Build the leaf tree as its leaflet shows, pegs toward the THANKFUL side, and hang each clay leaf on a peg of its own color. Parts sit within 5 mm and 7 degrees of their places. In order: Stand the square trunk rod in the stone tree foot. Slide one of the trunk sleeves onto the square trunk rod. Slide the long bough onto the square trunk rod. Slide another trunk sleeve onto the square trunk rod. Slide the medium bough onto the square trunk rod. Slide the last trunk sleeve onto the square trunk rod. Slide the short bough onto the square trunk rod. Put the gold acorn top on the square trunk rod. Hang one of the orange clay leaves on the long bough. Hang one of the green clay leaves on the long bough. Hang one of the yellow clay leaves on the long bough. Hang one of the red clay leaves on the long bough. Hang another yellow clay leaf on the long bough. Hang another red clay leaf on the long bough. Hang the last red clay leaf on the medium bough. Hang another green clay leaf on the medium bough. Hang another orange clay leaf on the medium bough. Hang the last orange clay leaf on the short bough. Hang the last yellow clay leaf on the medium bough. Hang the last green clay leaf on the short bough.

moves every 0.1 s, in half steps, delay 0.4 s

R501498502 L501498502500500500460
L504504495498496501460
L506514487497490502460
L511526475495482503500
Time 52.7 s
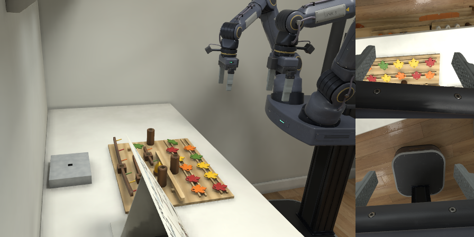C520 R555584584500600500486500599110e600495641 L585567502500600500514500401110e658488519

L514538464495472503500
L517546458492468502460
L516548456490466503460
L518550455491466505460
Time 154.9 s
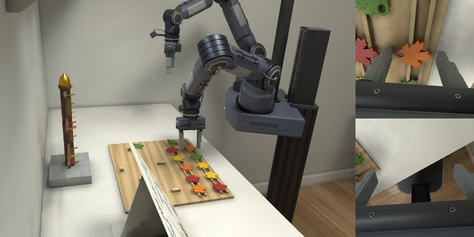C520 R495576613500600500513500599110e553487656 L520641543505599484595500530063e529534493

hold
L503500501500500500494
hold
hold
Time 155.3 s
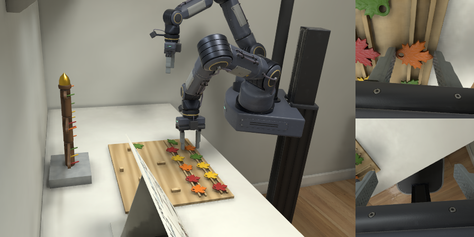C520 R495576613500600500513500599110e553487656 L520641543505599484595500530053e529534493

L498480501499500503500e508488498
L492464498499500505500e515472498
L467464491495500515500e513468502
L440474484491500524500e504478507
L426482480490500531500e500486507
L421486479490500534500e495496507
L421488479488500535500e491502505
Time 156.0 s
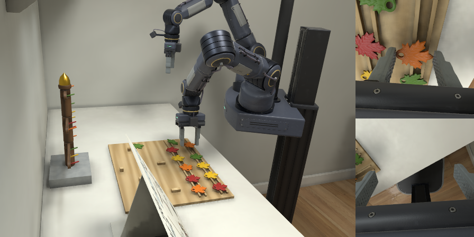C520 R495576613500600500513500599110e553487656 L518636542502598483595504530053e531531492

L421488479488500535500e490508503
L422486481490500534500e489512504
L421486479490500534500e488516503
L422486478490500534500e488520503
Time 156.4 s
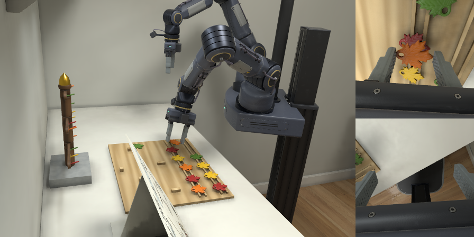C520 R495576613500600500513500599110e553487656 L504633538483596476593524529053e531528494

L422484478489500537500e487524501
L425484479489500537500e487528498
L423486475488500535500
L422486473490500534500
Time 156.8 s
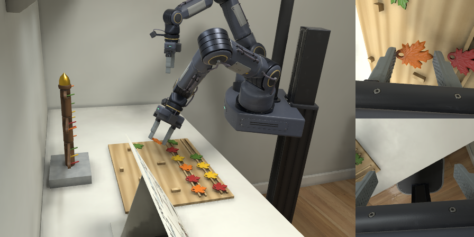C520 R495576613500600500513500599110e553487656 L483630532457584468582552526053e529530495

L423484471490500534500
L424486468488500535500
L424488468488500535500
L423486466489502537500e488548500
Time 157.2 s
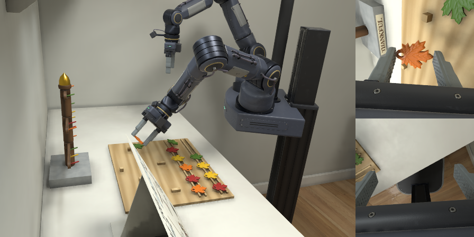C520 R495576613500600500513500599110e553487656 L466627527437567462565573521053e526536495

L423486464491502536500e492550498
L428488463490500534500
L428488463489500532500
L427488462489500529500
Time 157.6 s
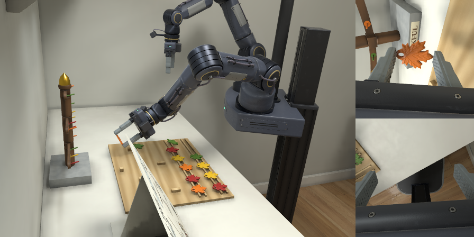C520 R495576613500600500513500599110e553487656 L449624520422546457544589514053e523543496

L431488464492500526500
L447492473495500515500
L467498482499500505500
L483498491
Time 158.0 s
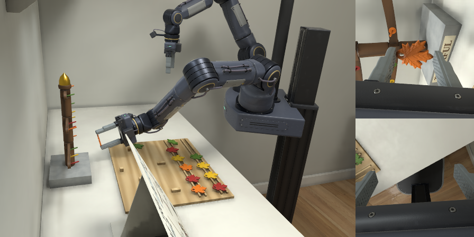C520 R495576613500600500513500599110e553487656 L432622511414521454521598506053e520553497

hold
hold
L491490496
L482486492
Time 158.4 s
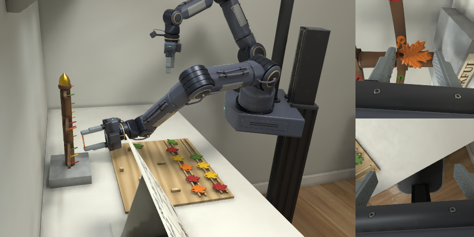C520 R495576613500600500513500599110e553487656 L421621506412511454511599503053e518559499

L477490492
L480498493
L481502495
L484502496
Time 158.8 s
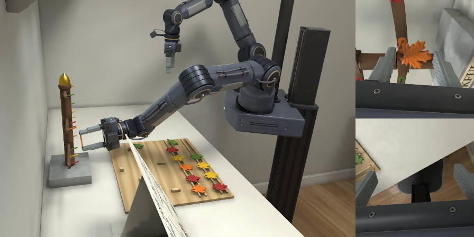C520 R495576613500600500513500599110e553487656 L420621505412512454511599503053e518559500

hold
hold
hold
L503496501500500500510
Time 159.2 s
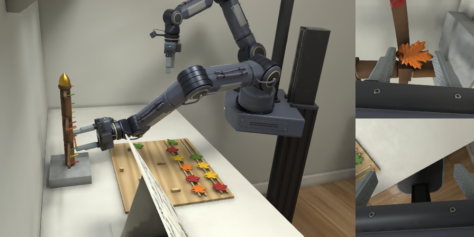C520 R495576613500600500513500599110e553487656 L414620503412512454511599504053e516560501

hold
L501498502
L501498502
hold
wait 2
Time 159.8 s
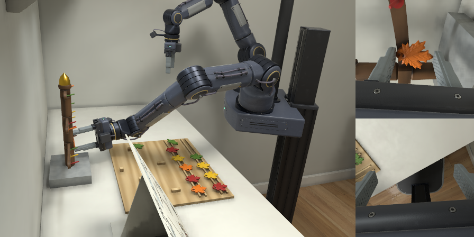C520 R495576613500600500513500599110e553487656 L414621503412512454512599504053e516561502

hold
hold
hold
L520494511
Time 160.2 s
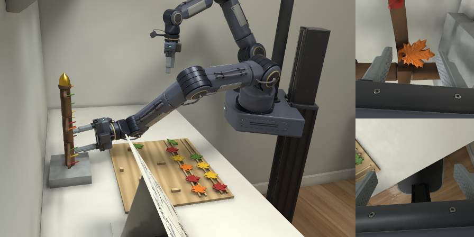C520 R495576613500600500513500599110e553487656 L413621503412512454512599504063e516561502

L542492520
L564494527500500493500
L581498527503498485500
L589502522506498474500
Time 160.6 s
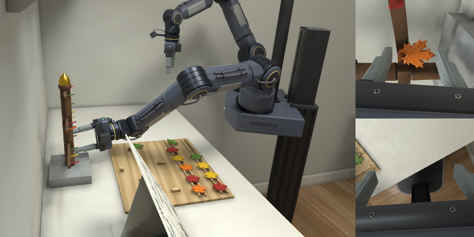C520 R495576613500600500513500599110e553487656 L413621503412512454512599504063e516561502

L585506515507496468500
L583508512507496464500e526450480
L583510512507496464500
L587510510508496463500
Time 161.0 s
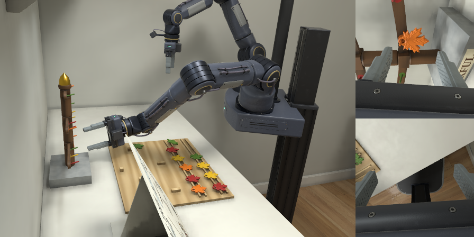C520 R495576613500600500513500599110e553487656 L424620508413516454515599504063e519555498

L586508513508496463500
L584508514508496463500
L589508513508496463500
L590508515508496463500
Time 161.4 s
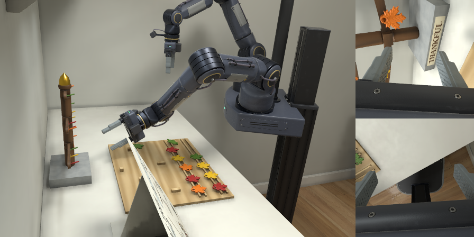C520 R495576613500600500513500599110e553487656 L444622511422541453541591510063e525543494

L592508516507496464500e520460502
L591506517507496464500e521466500
L593506518508496463500
L593506520508496463500
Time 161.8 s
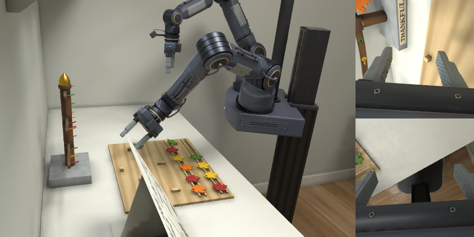C520 R495576613500600500513500599110e553487656 L463624513437563455564575516063e529531493

L595506524508496463500
L597506524508496463500e512480505
L597504524508496463500e512486500
L596504523507496464500e507490500
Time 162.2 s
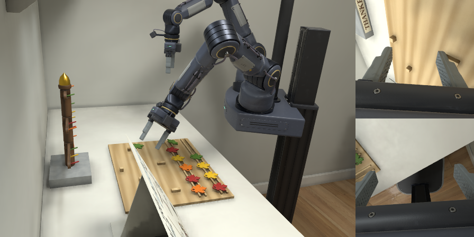C520 R495576613500600500513500599110e553487656 L482626517457580457581555522063e534523494

L596504525507496464500e503494501
L594506526508496465500e500502500
L585510523507496468500e495510496
L554522513504498479500
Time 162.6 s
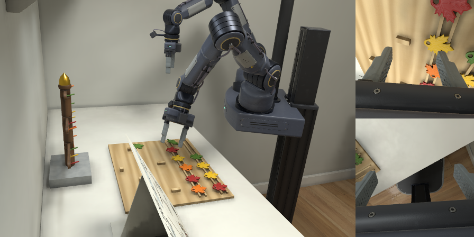C520 R495576613500600500513500599110e553487656 L503627521482591462592529526063e537518495

L524528505501498490500
L508520502
L503506501502500499500
hold
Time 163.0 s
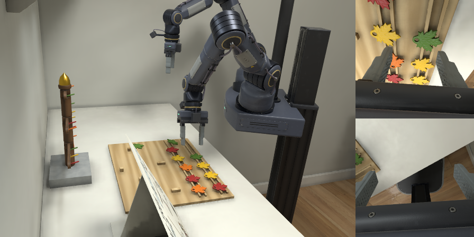C520 R495576613500600500513500599110e553487656 L522629526506594466595504530063e537518495

hold
L502514496
L504530491499500503500
L506532490
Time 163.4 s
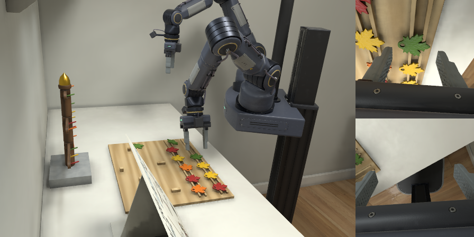C520 R495576613500600500513500599110e553487656 L525633527511594467595499530063e535522494

L507528492
L504516495
hold
hold
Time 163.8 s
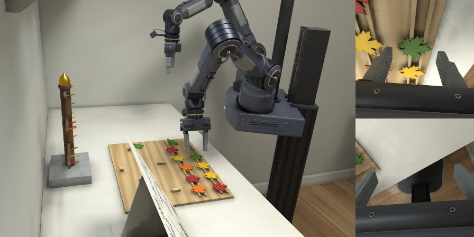C520 R495576613500600500513500599110e553487656 L525637525510594467595500530063e534524493

L503498501500500500486
hold
hold
L501498502
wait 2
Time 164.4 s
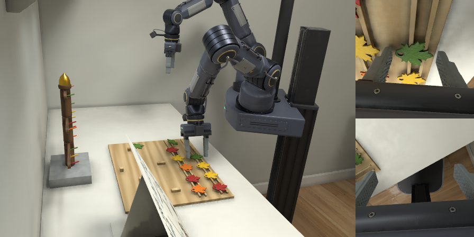C520 R495576613500600500513500599110e553487656 L526641524510594468595500530063e533528492

hold
L501498502500500500494
hold
hold
hold
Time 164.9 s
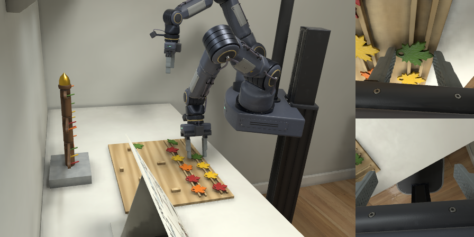C520 R495576613500600500513500599110e553487656 L526641524510594468595500530053e533528492

L499480498498500501500
L491462496498500504500e520468502
L468464489495500515500e521470500
L443474478492500526500
L428482472490500531500
L425486470490500534500
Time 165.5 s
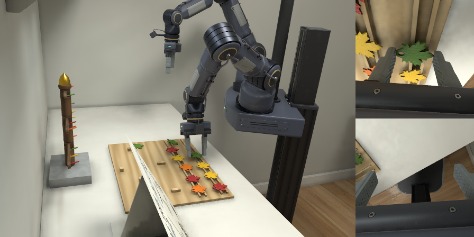C520 R495576613500600500513500599110e553487656 L525638524509594467595501530053e534526492

L422488469489500537500e500506496
L426488471488500535500e496514493
L426488471490500534500e494516494
L423486471490502534500e494518494
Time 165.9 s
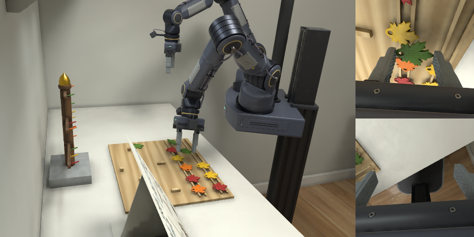C520 R495576613500600500513500599110e553487656 L515633519495593463594517530053e537521493

L425486470488502535500
L426486469489500537500
L426486471491500536500
L427484470490500534500
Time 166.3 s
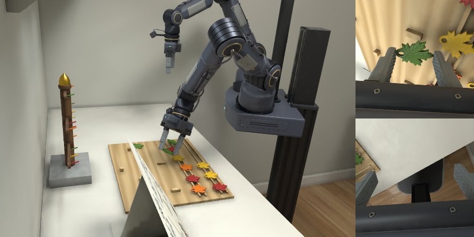C520 R495576613500600500513500599110e553487656 L497631512472585455586543528053e537522492

L427484470488500535500
L426484471488500535500e486544492
L428484472490500534500
L426482469488500535500
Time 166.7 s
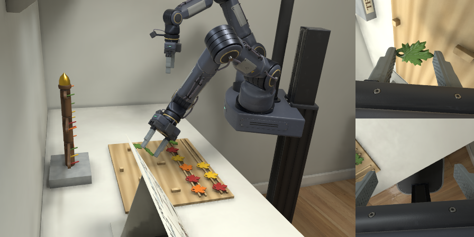C520 R495576613500600500513500599110e553487656 L478628505449569448570568522053e535527491

L425482470488500535500
L422482469490500534500
L420482470490502534500
L419482468488502535500
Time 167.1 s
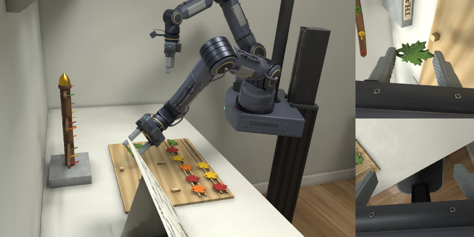C520 R495576613500600500513500599110e553487656 L462625498434549443550585516053e532536490

L424484468490500531500
L429486465493500525500
L446490471496500514500
L466494478
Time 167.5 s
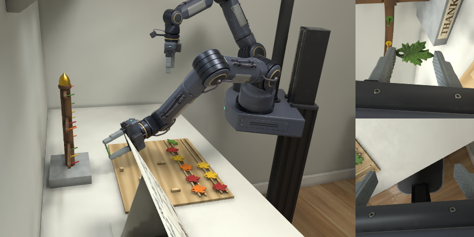C520 R495576613500600500513500599110e553487656 L446621491425529440529595510053e527545491

L487498489498500501500
hold
L501498502
hold
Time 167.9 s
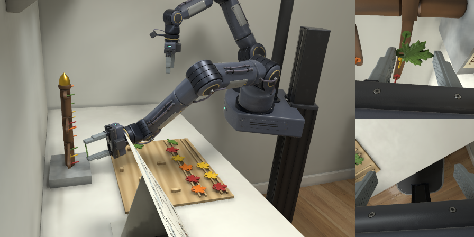C520 R495576613500600500513500599110e553487656 L429619483421512439511599504053e523554494

L501498502
L492500498
L482500492502502499500
L479502491
L481504495
